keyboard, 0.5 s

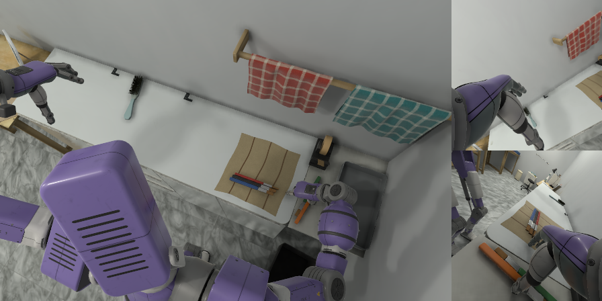R 199 1151 234, 0 100 0, -91 0 41, 59, tips 15 -3 125, 15 100 125, 6 43 74, -10 40 66. L -433 563 362, 0 100 0, -39 0 -92, 96, tips 15 12 123, 21 -106 124, 4 -106 125, -13 -107 122. Base. Camera 1965, -8 93 36, 100 8 0

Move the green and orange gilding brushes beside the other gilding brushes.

R> d9 r1 s3 e2 x31 thumb 1 14 -17 index 1 -20 -18
